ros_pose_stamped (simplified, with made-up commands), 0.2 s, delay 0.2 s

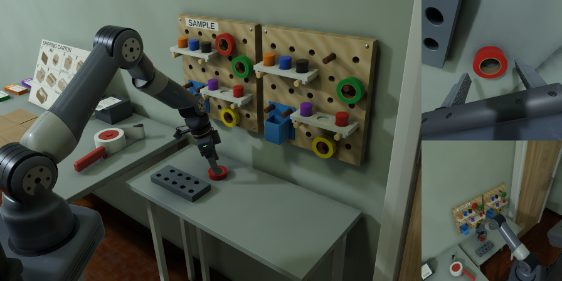R 542 -321 44, 6 -25 -97, 97 23 0, 80. Camera -618 -588 793, 85 20 -48, 19 -98 -8
pose: {position: {x: 0.5425, y: -0.3209, z: 0.0445}, orientation: {x: 0.614, y: 0.778, z: -0.083, w: 0.102}}
gripper: {position: 0.0801}

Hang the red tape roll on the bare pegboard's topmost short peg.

pose: {position: {x: 0.5414, y: -0.3229, z: 0.0413}, orientation: {x: 0.614, y: 0.778, z: -0.083, w: 0.102}}
